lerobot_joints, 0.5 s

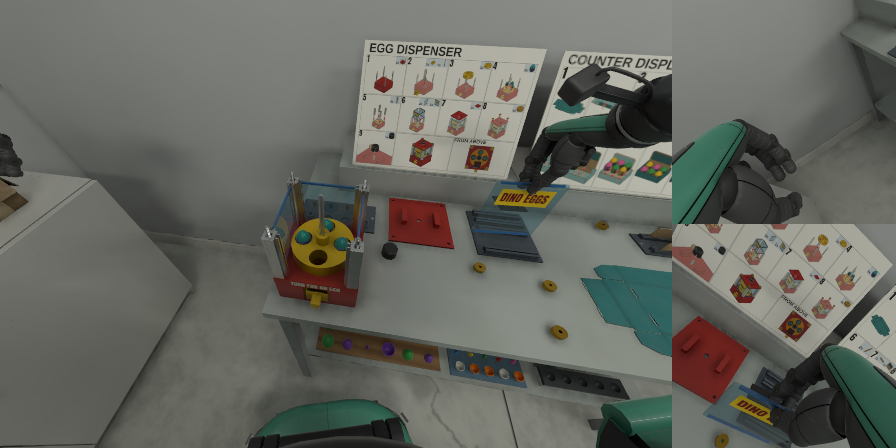R joints 108 98 -86 130 73 -78 49, 418 -374 1043, -3 2 -100, 96 -27 -3, 0, tips 15 40 124, 25 52 126, 7 53 125, -10 42 56, -22 42 51. L joints 72 96 -48 106 100 -69 -3, 455 433 1087, 0 -1 -100, -97 26 0, 19, tips 15 -30 124, 23 -64 125, 6 -64 126, -10 -40 66, -22 -39 60. Torso joints 247. Base. Head -6 41. Camera 135 -9 1297, 66 -8 -75, -11 -99 1
{"right_j1.pos": 107.8, "right_j2.pos": 97.7, "right_j3.pos": -85.5, "right_j4.pos": 129.9, "right_j5.pos": 72.8, "right_j6.pos": -78.4, "right_j7.pos": 48.7, "right_grip.pos": 0, "right_thumb_x.pos": 14.8, "right_thumb_y.pos": 39.9, "right_thumb_z.pos": 124.0, "right_index_x.pos": 24.6, "right_index_y.pos": 51.6, "right_index_z.pos": 125.9, "right_middle_x.pos": 6.7, "right_middle_y.pos": 53.3, "right_middle_z.pos": 124.9, "right_ring_x.pos": -10.1, "right_ring_y.pos": 42.2, "right_ring_z.pos": 56.1, "right_little_x.pos": -22.1, "right_little_y.pos": 42.3, "right_little_z.pos": 50.8, "left_j1.pos": 72.0, "left_j2.pos": 96.0, "left_j3.pos": -47.6, "left_j4.pos": 106.2, "left_j5.pos": 99.9, "left_j6.pos": -69.1, "left_j7.pos": -2.8, "left_grip.pos": 20, "left_thumb_x.pos": 15.3, "left_thumb_y.pos": -30.0, "left_thumb_z.pos": 124.3, "left_index_x.pos": 23.4, "left_index_y.pos": -64.0, "left_index_z.pos": 125.5, "left_middle_x.pos": 6.3, "left_middle_y.pos": -64.0, "left_middle_z.pos": 125.7, "left_ring_x.pos": -9.8, "left_ring_y.pos": -40.1, "left_ring_z.pos": 65.8, "left_little_x.pos": -21.5, "left_little_y.pos": -39.1, "left_little_z.pos": 59.9, "t1.pos": 246.6, "forward.pos": 0.0, "left.pos": 0.0, "turn_left.pos": 0.0, "pan.pos": -6.1, "tilt.pos": 41.4}

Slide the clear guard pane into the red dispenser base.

{"right_j1.pos": 110.3, "right_j2.pos": 82.5, "right_j3.pos": -78.0, "right_j4.pos": 136.9, "right_j5.pos": 75.4, "right_j6.pos": -93.3, "right_j7.pos": 68.4, "right_grip.pos": 0, "right_thumb_x.pos": 17.0, "right_thumb_y.pos": 58.6, "right_thumb_z.pos": 116.8, "right_index_x.pos": 21.2, "right_index_y.pos": 41.5, "right_index_z.pos": 121.2, "right_middle_x.pos": 5.6, "right_middle_y.pos": 44.5, "right_middle_z.pos": 120.1, "right_ring_x.pos": -10.5, "right_ring_y.pos": 41.7, "right_ring_z.pos": 56.7, "right_little_x.pos": -21.7, "right_little_y.pos": 42.3, "right_little_z.pos": 50.7, "left_j1.pos": 72.0, "left_j2.pos": 96.1, "left_j3.pos": -47.6, "left_j4.pos": 106.2, "left_j5.pos": 100.0, "left_j6.pos": -69.0, "left_j7.pos": -2.9, "left_grip.pos": 20, "left_thumb_x.pos": 15.3, "left_thumb_y.pos": -30.1, "left_thumb_z.pos": 124.3, "left_index_x.pos": 23.4, "left_index_y.pos": -64.0, "left_index_z.pos": 125.5, "left_middle_x.pos": 6.2, "left_middle_y.pos": -63.9, "left_middle_z.pos": 125.7, "left_ring_x.pos": -9.8, "left_ring_y.pos": -40.1, "left_ring_z.pos": 65.9, "left_little_x.pos": -21.4, "left_little_y.pos": -39.2, "left_little_z.pos": 60.0, "t1.pos": 246.6, "forward.pos": 0.0, "left.pos": 0.0, "turn_left.pos": 0.0, "pan.pos": -6.0, "tilt.pos": 41.4}
